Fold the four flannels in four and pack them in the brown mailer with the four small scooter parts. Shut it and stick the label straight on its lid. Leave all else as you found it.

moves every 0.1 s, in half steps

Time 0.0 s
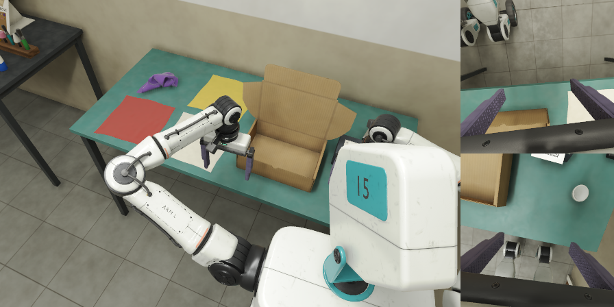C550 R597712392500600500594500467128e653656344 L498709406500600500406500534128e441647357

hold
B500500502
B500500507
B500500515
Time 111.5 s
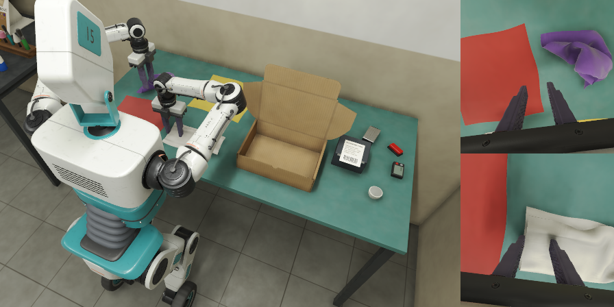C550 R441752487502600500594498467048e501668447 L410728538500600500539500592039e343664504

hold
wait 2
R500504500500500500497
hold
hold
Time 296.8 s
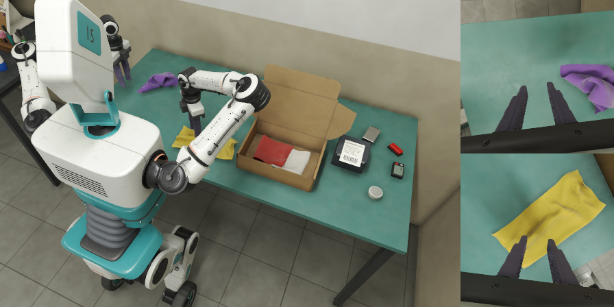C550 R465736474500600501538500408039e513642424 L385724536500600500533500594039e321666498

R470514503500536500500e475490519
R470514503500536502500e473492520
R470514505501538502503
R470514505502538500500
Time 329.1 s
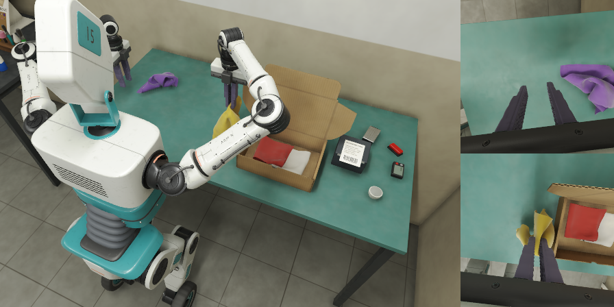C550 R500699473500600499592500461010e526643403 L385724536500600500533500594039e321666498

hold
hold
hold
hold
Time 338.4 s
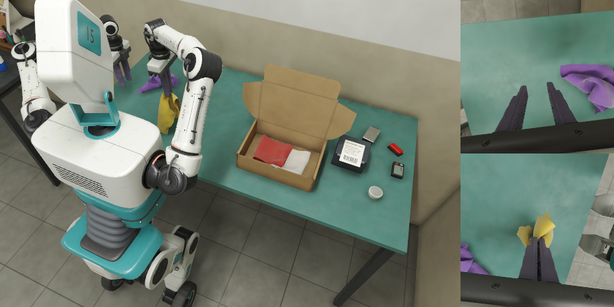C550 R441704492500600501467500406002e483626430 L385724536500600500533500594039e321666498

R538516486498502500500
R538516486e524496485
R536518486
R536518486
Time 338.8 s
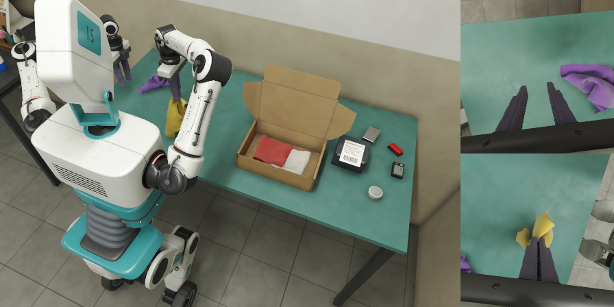C550 R450707489500600500466500406002e489625427 L385724536500600500533500594039e321665498

R538518488
R536518488
R536520486
R538522486
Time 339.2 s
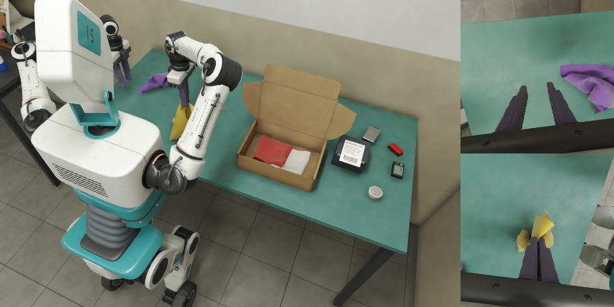C550 R458711487500600500466500406002e495626424 L385724536500600500533500594039e321666498

R538520486
R536520486
R536522488
R536522488e536518488
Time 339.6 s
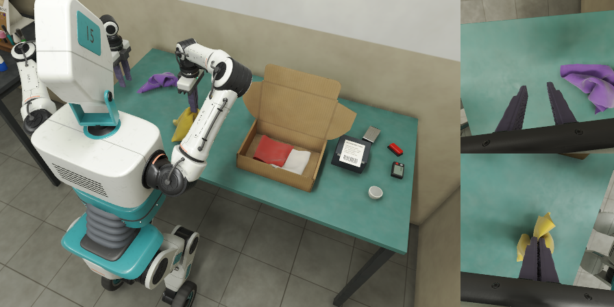C550 R466716484500600500466500406002e501628421 L385724536500600500533500594039e321666498

R534522488e536520488
R534522488e530516487
R531522489e531518489
R531522489e537524490
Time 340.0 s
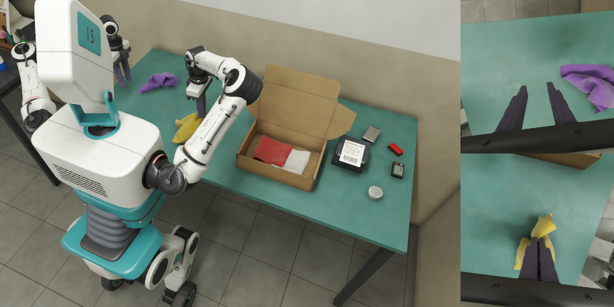C550 R473721481500600500466500406002e509632419 L385724536500600500533500594039e321666498

R531522489e534524488
R529522489e529524489
R518512494
hold
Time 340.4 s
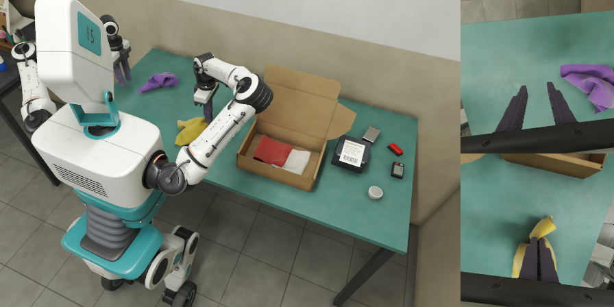C550 R479725479500600500466500406002e515637417 L385724536500600500533500594039e321666498

R500500500
hold
L505500497
L521504480e508492502
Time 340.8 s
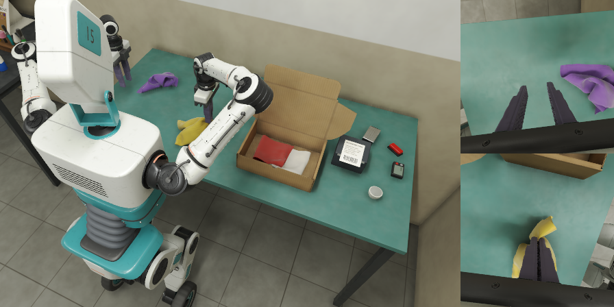C550 R479725479500600500466500406002e515637417 L385724536500600500533500594039e321666498

L542508463e516488504
L552510453
L553510451
L550510452
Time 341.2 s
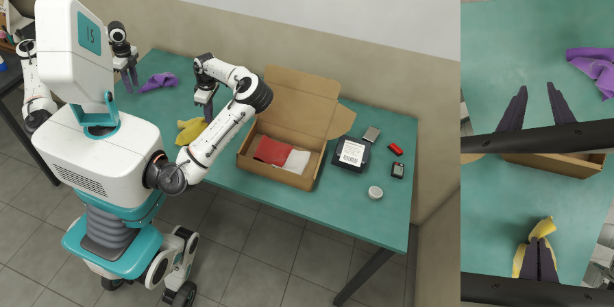C550 R479725479500600500466500406002e515637417 L396726527500600500533500594039e326664500

L550510452
L552510453
L552510453
L552510453e539488507
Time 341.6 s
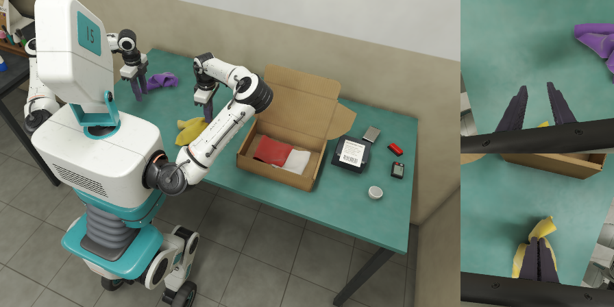C550 R479725479500600500466500406002e515637417 L407728516500600500533500594039e333664502

L550510452
L550510452
L552510455
L552510455
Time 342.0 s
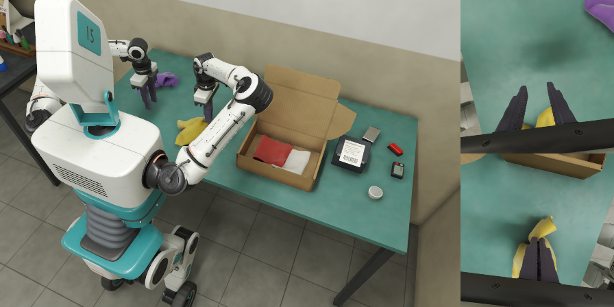C550 R479725479500600500466500406002e515637417 L418730506500600500533500594039e343662503

L552510453
L550510452
L548508456e546492499
L529506474
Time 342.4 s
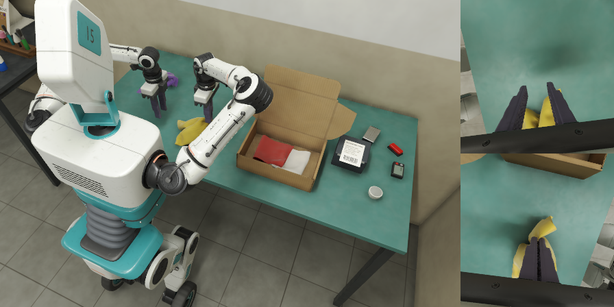C550 R479725479500600500466500406002e515637417 L429732496500600500533500594039e355661504

L510502492
hold
hold
R500508492
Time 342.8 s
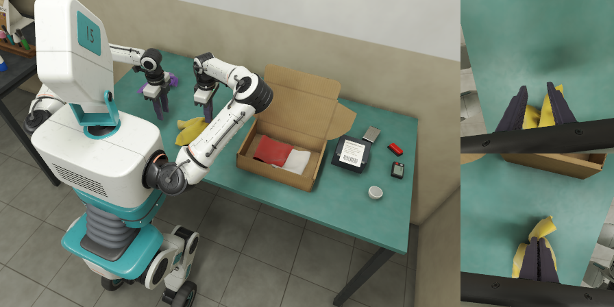C550 R479725479500600500466500406002e515637417 L430733495500600500533500594039e356661504

R500514484
R501518480
R498518481
R498520481e516514492
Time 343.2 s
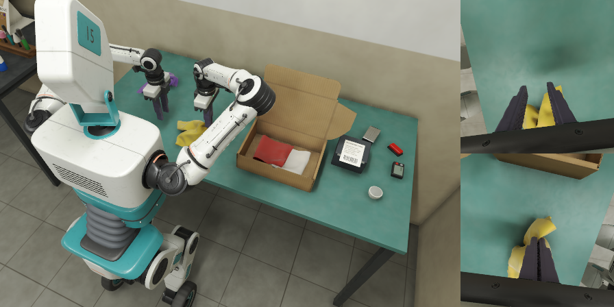C550 R479729475500600500466500406002e516637415 L430733495500600500534500594039e356661504

R499520479e524524493
R497522477
R497526477
R495528476
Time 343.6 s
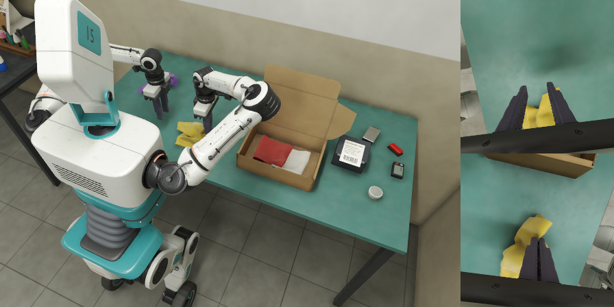C550 R478734470500600500466500406002e520641414 L430733495500600500534500594039e356661504

R496530474
R496530472e516518494
R494530474e519528496
R494528474
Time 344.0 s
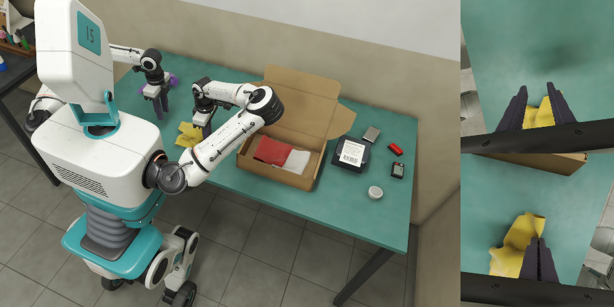C550 R477740465500600500466500406002e523645413 L430733495500600500534500594039e356661504

R495526476
R495522478
R494520480500500500510
R494518482500500500509
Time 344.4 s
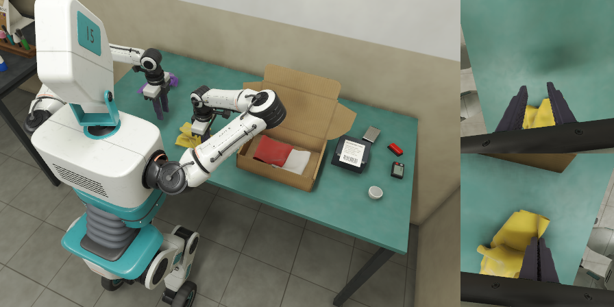C550 R476745460500600500466500406002e525647412 L430733495500600500534500594039e356661504

R494514482500500500520e511516496
R495510486e511516496
R498506491500500500526e505506497
R499492496e501496494
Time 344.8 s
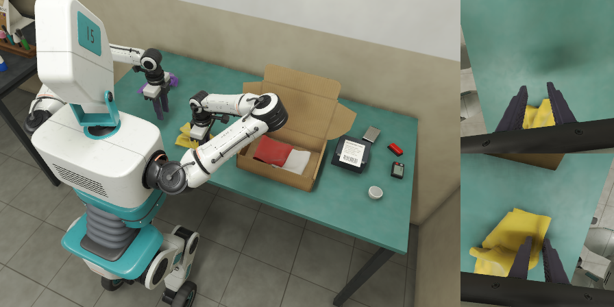C550 R475748457500600500466500406028e526649412 L430733495500600500534500594039e356661504

R499476498500500500507e500490490
R500464500e499486485
R500460500e500484484
R503464505e499488487
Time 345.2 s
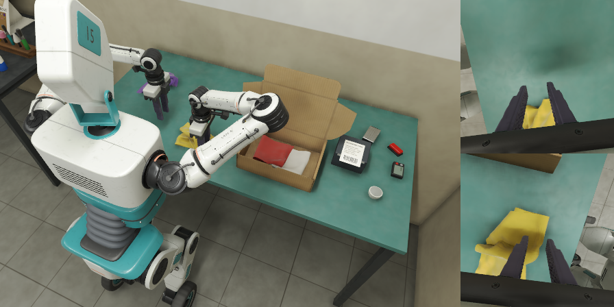C550 R475741457500600500466500406035e526646409 L430733495500600500534500594039e356661504

R504470509e498490493
R506474516
R510474525500500500503
R515476532
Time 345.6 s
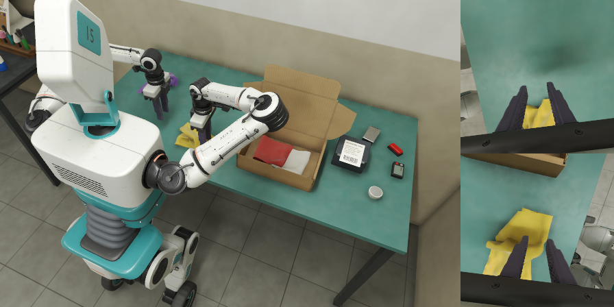C550 R477735460500600500466500406035e526645408 L430733495500600500534500594039e356661504

R517478539500500500505
R518482543
R520484544
R514492528
